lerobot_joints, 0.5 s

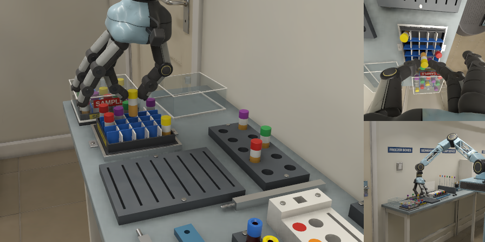R joints 26 57 54 109 -51 45 -123, 648 185 105, -8 14 -99, -100 4 9, 15, tips 0 -20 176, 30 99 174, 0 18 178, -30 100 174. Torso joints 592. Camera 439 -536 370, 36 84 -41, 92 -39 1
{"j1.pos": 25.9, "j2.pos": 57.2, "j3.pos": 53.7, "j4.pos": 109.0, "j5.pos": -51.3, "j6.pos": 45.2, "j7.pos": -123.3, "grip.pos": 10, "thumb_x.pos": 0.0, "thumb_y.pos": -20.4, "thumb_z.pos": 175.6, "index_x.pos": 30.3, "index_y.pos": 99.1, "index_z.pos": 173.7, "middle_x.pos": 0.0, "middle_y.pos": 18.2, "middle_z.pos": 177.6, "ring_x.pos": -30.3, "ring_y.pos": 100.3, "ring_z.pos": 173.8, "t1.pos": 591.5}

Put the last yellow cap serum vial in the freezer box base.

{"j1.pos": 26.0, "j2.pos": 58.0, "j3.pos": 53.8, "j4.pos": 108.9, "j5.pos": -52.4, "j6.pos": 45.2, "j7.pos": -122.7, "grip.pos": 1, "thumb_x.pos": 0.0, "thumb_y.pos": -16.3, "thumb_z.pos": 174.1, "index_x.pos": 30.3, "index_y.pos": 99.2, "index_z.pos": 173.6, "middle_x.pos": 0.0, "middle_y.pos": 11.5, "middle_z.pos": 175.3, "ring_x.pos": -30.3, "ring_y.pos": 99.9, "ring_z.pos": 174.0, "t1.pos": 591.3}
